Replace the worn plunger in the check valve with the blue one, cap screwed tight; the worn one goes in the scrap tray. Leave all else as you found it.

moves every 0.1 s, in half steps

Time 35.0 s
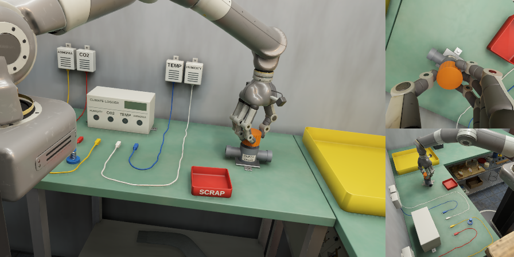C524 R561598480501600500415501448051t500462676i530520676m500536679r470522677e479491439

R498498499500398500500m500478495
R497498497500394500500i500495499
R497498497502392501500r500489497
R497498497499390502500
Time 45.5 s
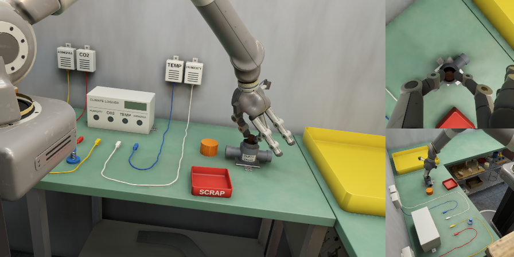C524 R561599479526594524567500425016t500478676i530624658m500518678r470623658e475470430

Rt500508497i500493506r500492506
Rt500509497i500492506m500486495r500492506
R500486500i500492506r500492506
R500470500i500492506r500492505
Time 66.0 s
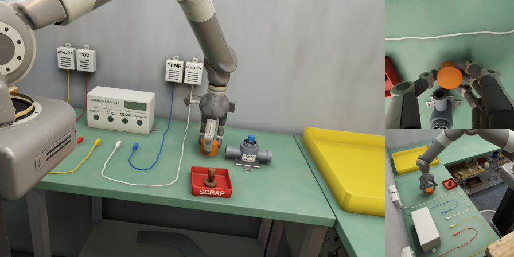C524 R529613490500600499516501599051t500462675i530520677m500536678r470520678e483480431

R515438495500442500500
R525422490502418501500
R540426487502410501500
R548442484500410500500
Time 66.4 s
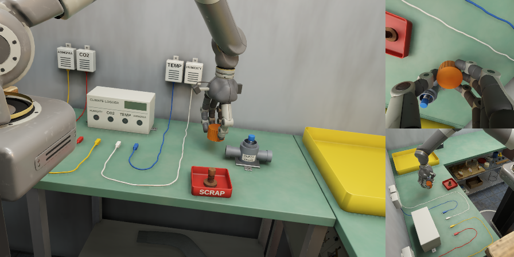C524 R535598488500600501461500592051t500462675i530520677m500536678r470520678e487472422

R555456482497410500500
R561464481499408502500e561518442
R566470478500406500500e583536426
R571474476500410500500e577546429
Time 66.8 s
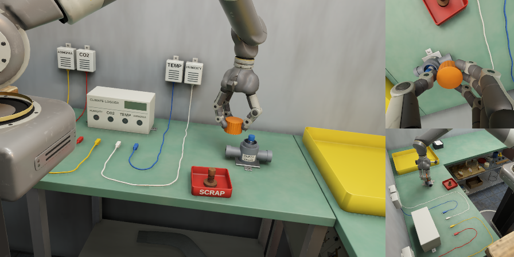C524 R546591485500600500414500552051t500462675i530520677m500536678r470520678e500476410

R564480481500412500500e565554440
R550496485500422500500e547550458
R537512487500432500500e527538481
R522528493500448500500
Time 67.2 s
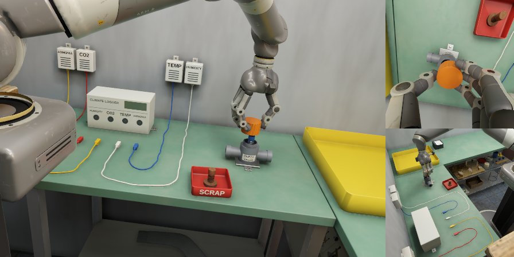C524 R559588480500600500400500491050t500462675i530520677m500536678r470520678e511486401

R507540498501464498500
R502536501501476498500
R499524502500484500500
R499514502500492500500
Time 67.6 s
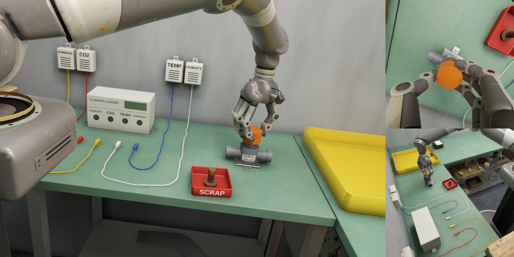C524 R561596480500600500407500464050t500462675i530520677m500536678r470520678e512491401

hold
hold
R500502497501534498500
R500502497501568498500
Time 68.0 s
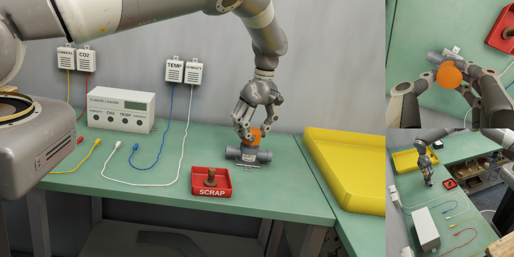C524 R561596480500600500406500466051t500462675i530518677m500536678r470520678e512491402

R500502497500590500500i500490497e479478524
R500502497500602500500e462466547
R498502499498608499500e453466554
R501502498498606499500e459478547
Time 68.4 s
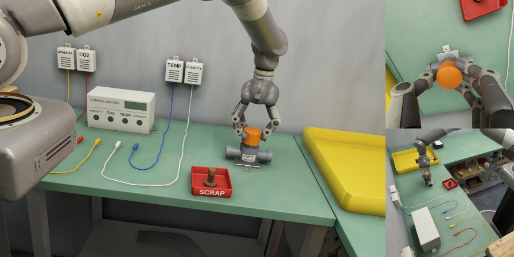C524 R561597480500600500410500544050t500461675i530518677m500536678r470520678e505486410

R501502498500604500500
R501502498498604499500
R501502498498604499500
R501502498498604499500
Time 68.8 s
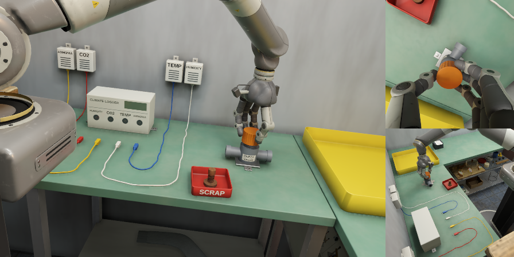C524 R561597480500600500469500595050t500462676i530519677m500536678r470520678e500484416

R500502497498604499500
R500502497498604499500
R500502497498604499500
R500502497498606499500
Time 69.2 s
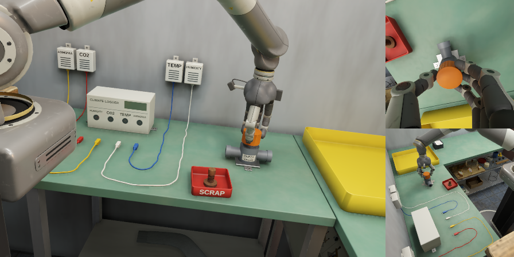C524 R561597480500600500547500588050t500462676i530519677m500536678r470520678e497483420

R500502497500608500500
R500502497499608502500
R500502497499606502500
R500502497497608500500
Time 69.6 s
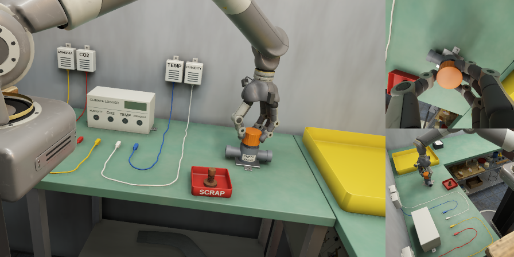C524 R561597480500600501597500524050t500462676i530519677m500536678r470520678e492483424

R500502497497608500500
R500502497500608500500
R498502499500608500500
R498502499499606502500
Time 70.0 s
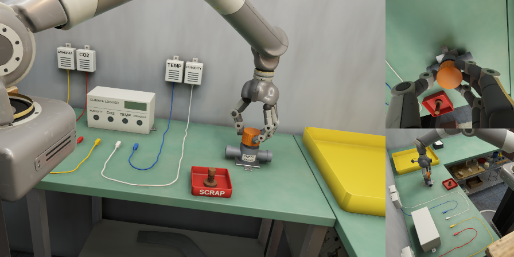C524 R561597480501600500588500453050t500462676i530519677m500536678r470520678e488485430

R498502499499606502500
R498502499500608500500
R498502499502608501500
R500502500502608501500
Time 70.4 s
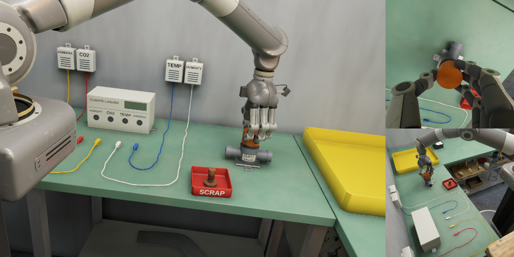C524 R561597480500600500514500401051t500462676i530518677m500536678r470520678e483487434

R500502500500606500500
R500502500500606500500
R500502500500608500500e487514515
R500502500500608500500
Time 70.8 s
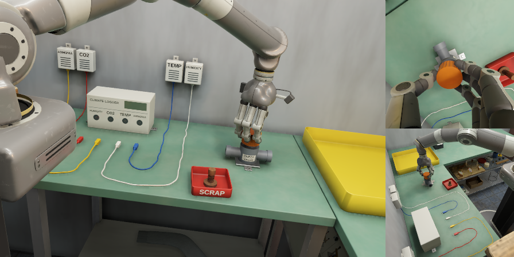C524 R561597480500600500436500423050t500462676i530518677m500536678r470520678e480491439

R501502498501598498500
R501502498501586498500
R501502498500558500500i500491497m500485496
R501500498500524500500
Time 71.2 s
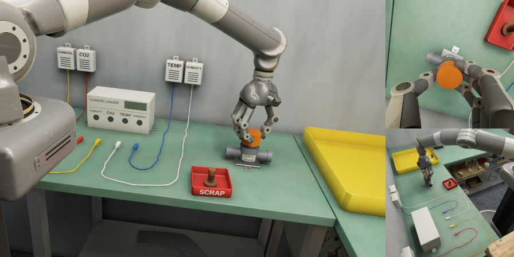C524 R561597480500600500403500476050t500462676i530518677m500536678r470520678e477494442

hold
hold
Rt500518496i500494499m500490498r500490497
Rt500505499i500498499m500497499r500497499
R501502498501498498500t500499500i500501500m500501500r500501500
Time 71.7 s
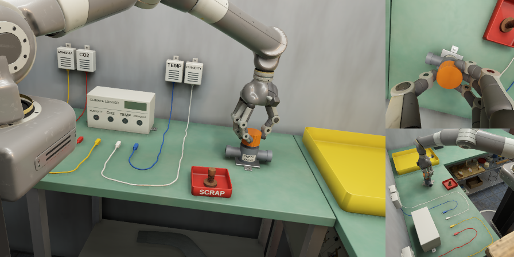C524 R561597480500600500402500478051t500461676i530519677m500536678r470520678e477494442

Rt500498500i500502500m500502500r500502500
R501502498500498500500t500497500i500503500m500503500r500503500
R500502500500492500500t500496500i500505500m500504500r500505500
R500500500500466500500t500490500i500521500m500509500r500515500
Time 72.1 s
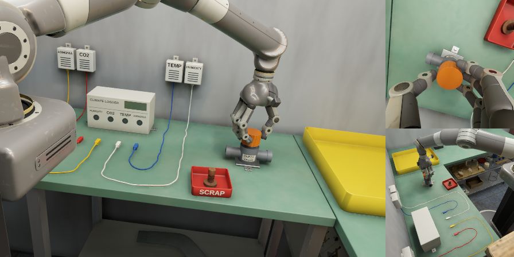C524 R561598480500600500404500472059t500457676i530524677m500540678r470525678e477494442

R500498500500436500500t500494500i500523500m500506500r500519499
R500498500500414500500t500498500i500515500m500501500
R500500500500400500500t500503500i500505500m500497500r500508500
R499500502500394500500r500502500
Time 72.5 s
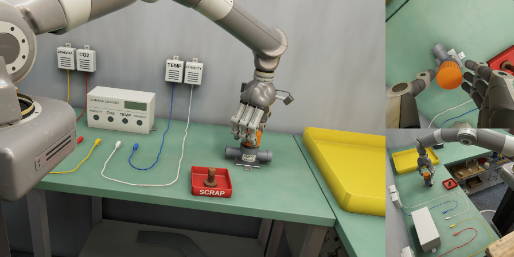C524 R561598480500600500444500417066t500454676i530542677m500543678r470542678e480491439

R500500500500392500500
R500498500502392501500
R500498500502392501500
R500498500500394500500
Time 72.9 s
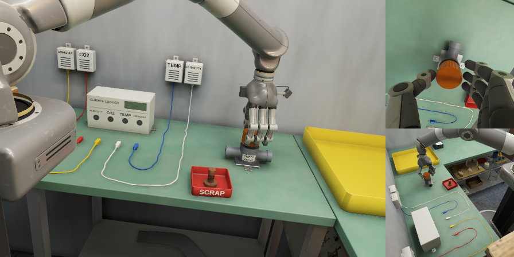C524 R561597480500600500525500403063t500455676i530542678m500542678r470542678e484487434

R500500500500394500500
R500500500500394500500
R501500498500394500500
R500498500500392500500
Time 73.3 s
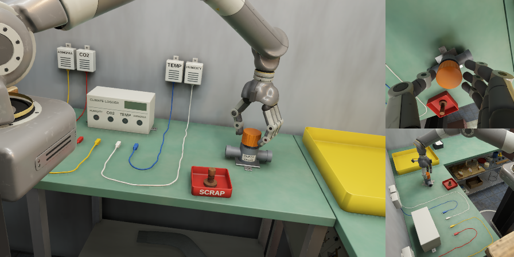C524 R561598480500600500588500453063t500455676i530542678m500542678r470542678e488485430

R499498502500392500500
R498500499500394500500
R498502499499394502500
R500500500499394502500
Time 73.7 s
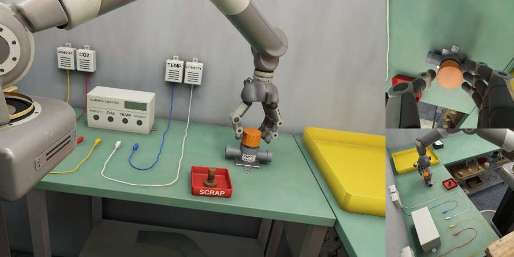C524 R561598480500600499597500524063t500455676i530542678m500542678r470542678e492484425

R500498500502392501500
R500498500502392501500
R500498500500394500500
R500500500500396500500
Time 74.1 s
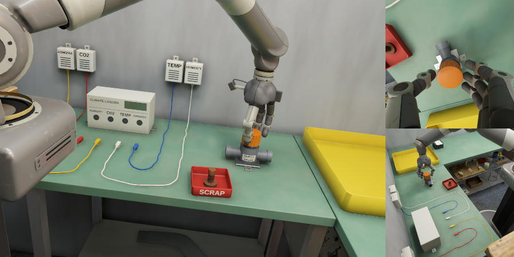C524 R561597480500600500548500588063t500455676i530542678m500542678r470542678e496483420

R500500500500398500500
R500500500500398500500
R500500500500398500500
R500500500500398500500
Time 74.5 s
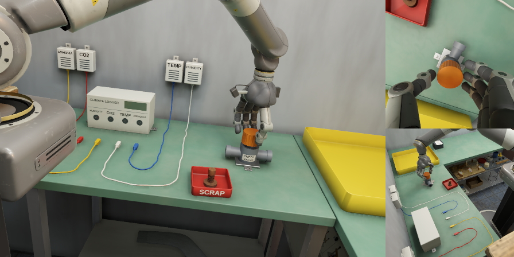C524 R561597480500600500461500592063t500455676i530542678m500542678r470542678e500484416

R498500499500398500500
R498500499500398500500
R500500500500398500500e520510480
R500500500500398500500
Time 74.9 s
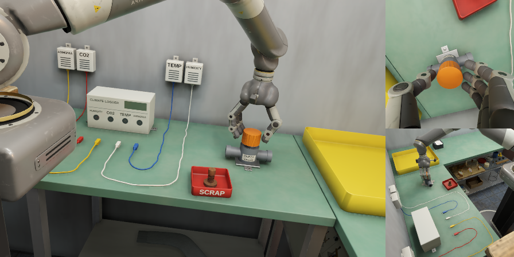C524 R561597480500600500407500536063t500455676i530542678m500542678r470542678e503485412

R500502500500398500500e529518467
R500500500500404500500e531522464
R501498498500416500500
R500498500500440500500
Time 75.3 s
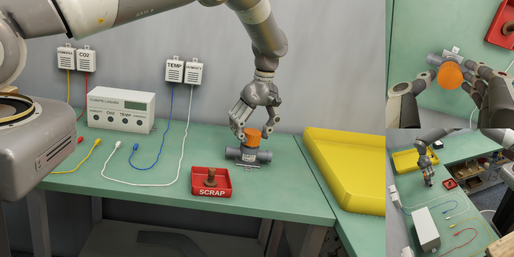C524 R561597480500600500405500469063t500455676i530542678m500542678r470542678e509488406

R497500503500472500500
hold
hold
hold
Rt500508500i500492500m500492500r500492500
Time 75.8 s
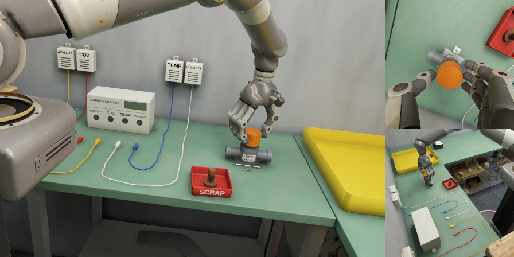C524 R561597480500600500407500462063t500455676i530542678m500542678r470542678e509489406

R500500500500502500500t500512500i500489500m500488500r500488500
Rt500512500i500489500m500488500r500489500
Rt500499500i500489500m500501500r500489500
Ri500489500r500489500
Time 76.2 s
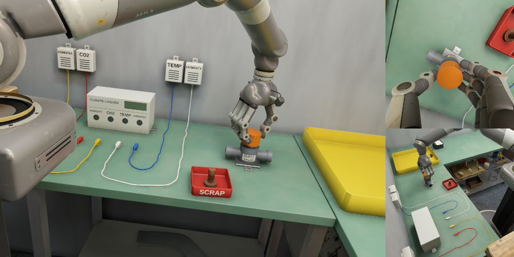C524 R561597480500600500407500463053t500461677i530530678m500538679r470530678e509489406

R498500499500502500500t500499499i500489500r500489500
Rt500507499i500501500m500496500r500501500
R500500500500506500500t500518496i500499499m500491499r500499499
R501500498500532500500t500527492i500494497m500487497r500494497
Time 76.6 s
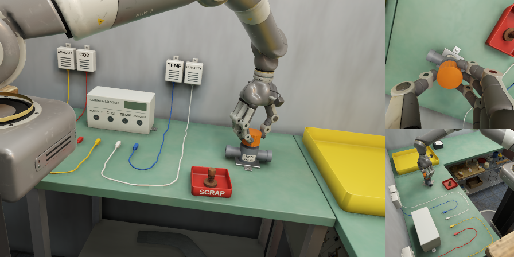C524 R561597480500600500406500465052t500462676i530524678m500537678r470524678e509488406

R498500499500562500500t500527491i500491496m500485496r500490496
R496500499500586500500t500527491i500491497m500482496r500488496e478482526
R496500499500602500500m500481496e462476547
R497498500500606500500t500526492r500490497
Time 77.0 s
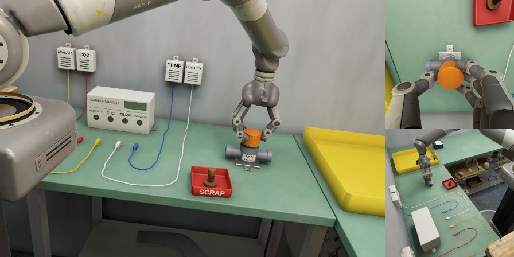C524 R562598480500600500403500526050t500464675i530522676m500538678r470523677e504486412

R497498500500606500500
R497498500500604500500
R499498502498602499500
R499498502498602499500
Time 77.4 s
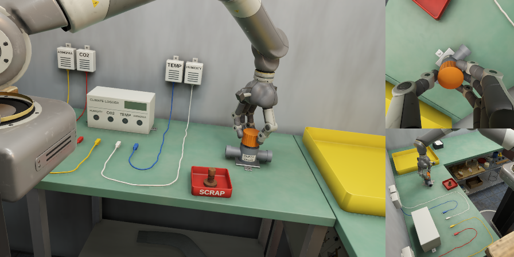C524 R561598480500600500443500582050t500464675i530522677m500538678r470523677e500484416

R499498502500602500500
R500498503500604500500
R502498501498606499500
R502498501498608499500
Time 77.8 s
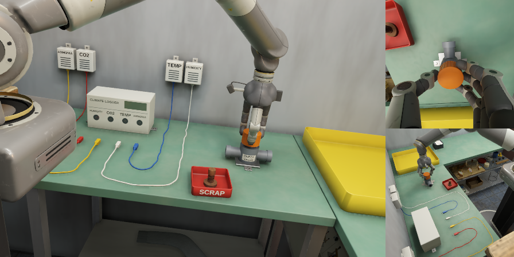C524 R561598480500600500530500595050t500464675i530522677m500538678r470523677e496484421

R502498501500608500500
R502498501500606500500
R503498500498606499500
R503498500498608499500
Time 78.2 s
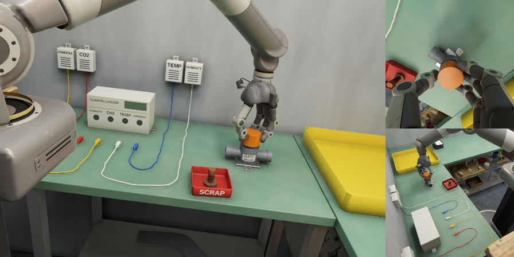C524 R561598480500600500591500542050t500464675i530522677m500538678r470523677e492484425

R503498500500608500500
R504498498500608500500
R504498498500608500500
R503498497500608500500
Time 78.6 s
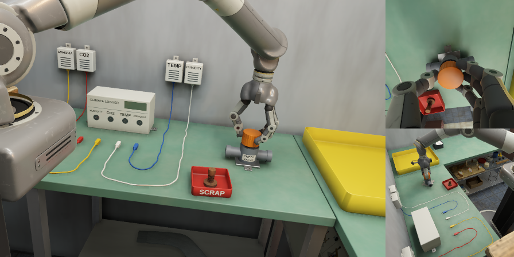C524 R561598480500600500592500461050t500464675i530522677m500538678r470523677e488485430

R503498497500608500500
R503498497500606500500
R501498496500608500500
R501498496499608502500
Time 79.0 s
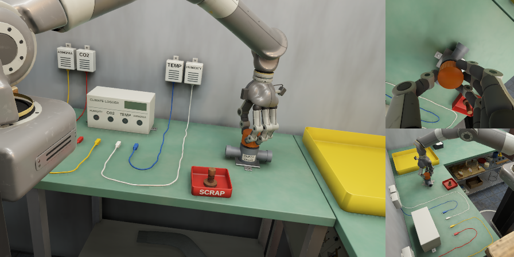C524 R561598480500600500533500406050t500464675i530522677m500538678r470523677e483488435

R501498496500608500500
R500498494500608500500
R500498494500608500500
R498498496500608500500
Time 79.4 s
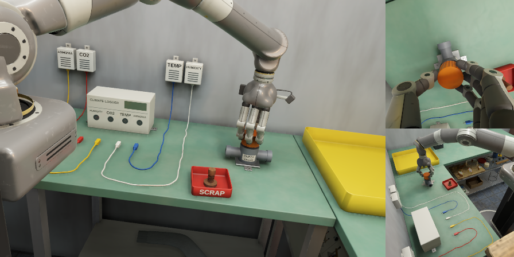C524 R562598480500600500452500412050t500464676i530522677m500538678r470523677e479492440

R498498496500606500500
R498498496500598500500
R497498497500586500500
R497498497500556500500
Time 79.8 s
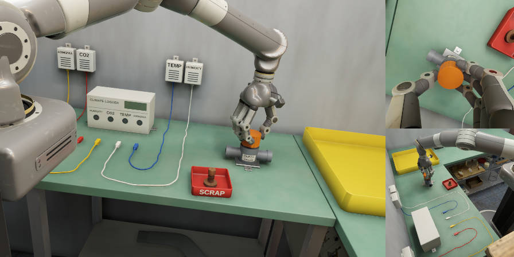C524 R562598480500600500405500469050t500464676i530522677m500538678r470523677e476497443

hold
hold
R498498499500500500500
hold
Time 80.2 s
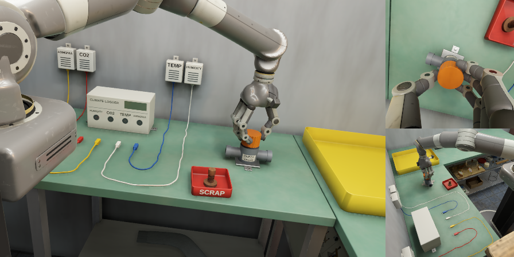C524 R562598480500600500402500478050t500464676i530522677m500538678r470523677e475497444

hold
hold
hold
R500500500500500500500
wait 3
R497498500t500516496i500495499m500488498r500494499
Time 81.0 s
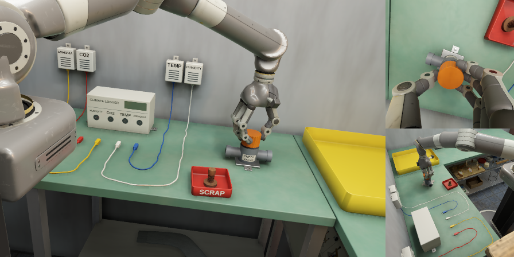C524 R562598480500600500402500478050t500464676i530522677m500538678r470523677e476498444

R496498499500498500500t500503500i500499500m500498500r500499500
Rt500499500i500501500m500501500r500501500
R498498499500498500500t500498500i500503500m500503500r500503500
R498500499t500498500i500504500m500504500r500504500
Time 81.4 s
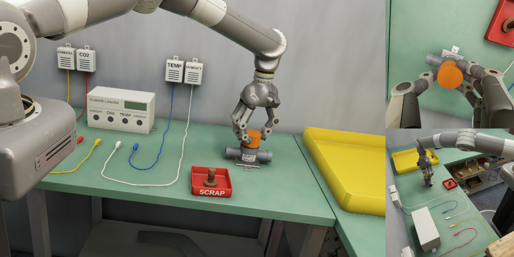C524 R562598480500600500403500477056t500461676i530524677m500540678r470525677e475497444

R498500499500492500500t500495500i500510500m500506500r500510500
R498500499500466500500t500491500i500516501m500506500r500517501
R500500500500438500500i500514501m500502500r500514501
R500500500500414500500t500497500m500498500
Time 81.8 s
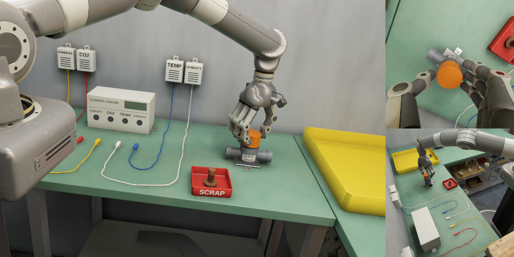C524 R561598480500600500412500453067t500454676i530538678m500545678r470539678e476496442

R500500500500398500500t500501500i500504500r500503500
R500498500500394500500i500502500
R500500500500394500500t500502500
R500498500500394500500
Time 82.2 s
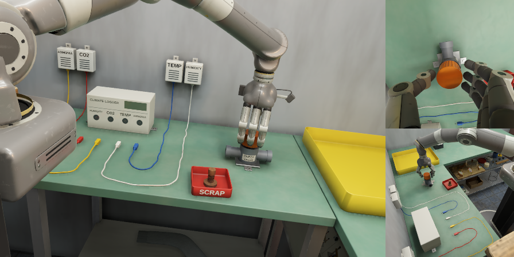C524 R561598480500600500483500401064t500455676i530541678m500543678r470542678e480491438

R500500500500392500500
R500498500502392501500
R500500500502394501500
R498500499500394500500
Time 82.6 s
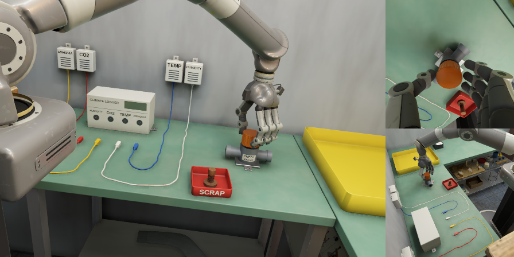C524 R561598480500600500553500415064t500455676i530541678m500543678r470542678e485488434

R500498500500392500500
R500498500500392500500
R500500500500394500500
R500500500500394500500
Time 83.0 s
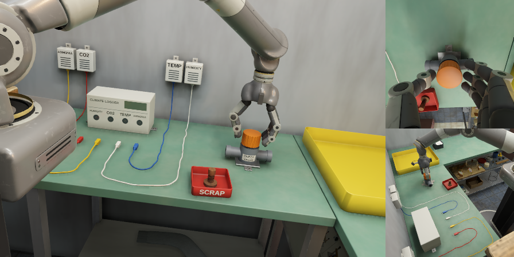C524 R561598480500600500600500493064t500455676i530541678m500543678r470542678e489485429

R498500499500392500500
R498500499500392500500
R500500500500394500500
R500500500499394502500
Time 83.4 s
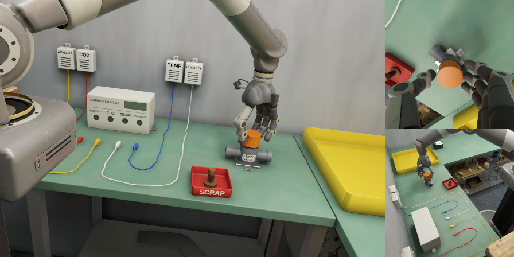C524 R561598480500600500572500569064t500455676i530541678m500543678r470542678e493484425

R500500500499394502500
R500500500500394500500
R500500500500394500500
R500498500500394500500
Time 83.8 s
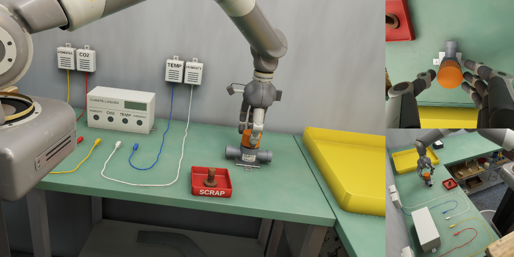C524 R561598480501600500508500600064t500455676i530541678m500543678r470542678e497484420

R500500500500396500500
R500500500500398500500
R498500499499398502500
R500500497500400500500
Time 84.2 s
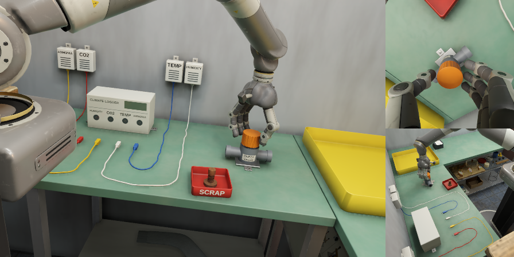C524 R561598480500600500434500575064t500455676i530542678m500543678r470542678e500484416

R500500500500398500500
R500500500500398500500
R500502500500398500500e528514471
R499500502500406500500e535520459
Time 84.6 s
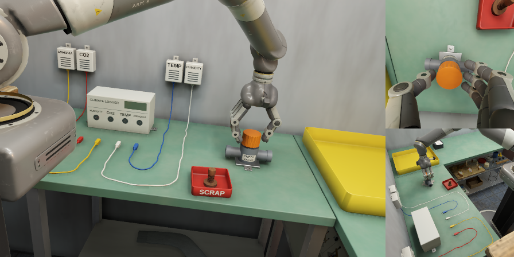C524 R561599480500600500400500496064t500455676i530542678m500543678r470542678e505486411

R503498500500416500500
R500500500500442500500
R499500502500476500500
hold
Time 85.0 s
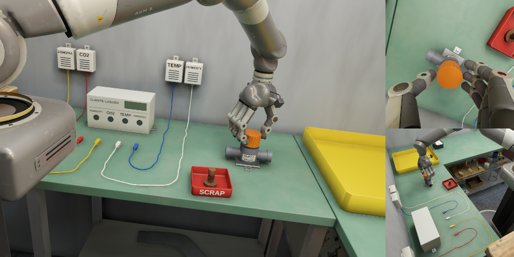C524 R561598480500600500408500462064t500455676i530542678m500543678r470542678e508488407

hold
Rt500501500i500499500m500499500r500499500
Rt500510500i500491500m500490500r500491500
Rt500512500i500488500m500488500r500488500
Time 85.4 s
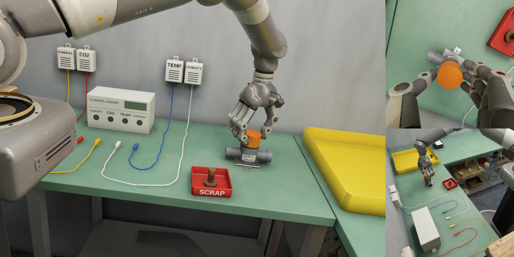C524 R561598480500600500407500462056t500459676i530537678m500538679r470537678e508488407

R500500500500502500500t500513500i500488500m500487500r500488500
Rt500500499i500488500m500501499r500487500
Rt500499499i500488500r500488500
R498500499500502500500t500504499i500501500m500496499r500500499
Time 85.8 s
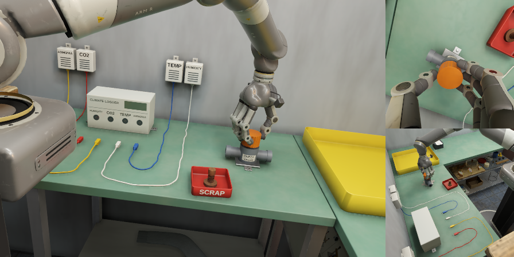C524 R561598480500600500407500463056t500460676i530523678m500539678r470524679e508488407

Rt500515497i500500499m500490499r500499499
R500500500500504500500t500525493i500496497m500486497r500495497
R500500500500522500500t500530490i500490496m500483496r500489496
R497500500500544500500m500482496
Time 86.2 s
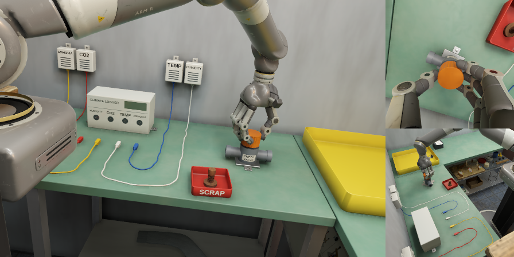C524 R562598480500600500403500475051t500464676i530522676m500539678r470525677e508488408

R496500499500568500500t500527491i500494498m500481496r500489496
R496500499500588500500e474482530
R497498500500598500500
R496498502500602500500
